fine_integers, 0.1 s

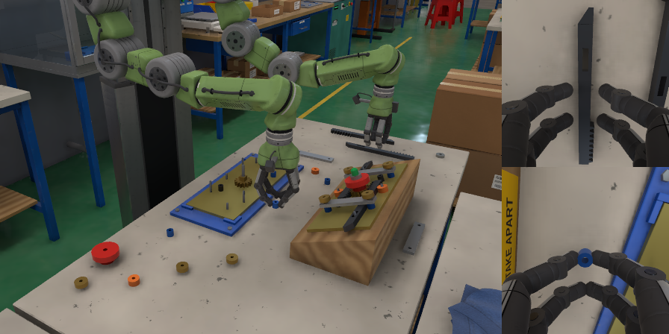R 579 -36 51, 1 0 -100, -82 -57 -1, 10, tips 18 -13 146, 18 13 146, -18 6 143, -18 -6 143. L 506 458 41, 0 0 -100, -31 95 0, 26, tips 18 21 146, 18 -21 147, -18 -21 146, -18 21 146. Base. Camera 1236 -672 598, -68 57 -45, 64 77 0
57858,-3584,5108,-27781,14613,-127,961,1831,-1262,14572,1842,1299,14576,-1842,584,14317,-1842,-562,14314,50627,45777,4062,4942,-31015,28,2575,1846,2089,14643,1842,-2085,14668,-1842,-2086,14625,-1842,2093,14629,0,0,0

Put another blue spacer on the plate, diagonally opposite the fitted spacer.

55852,-4600,6238,-24146,20078,3,0,1831,-172,14079,1842,-380,13810,-1842,-352,13827,-1842,398,13877,50667,45776,4045,4943,-31017,16,2585,1846,2096,14642,1842,-2010,14608,-1842,-2096,14620,-1842,2101,14624,4,-3,4
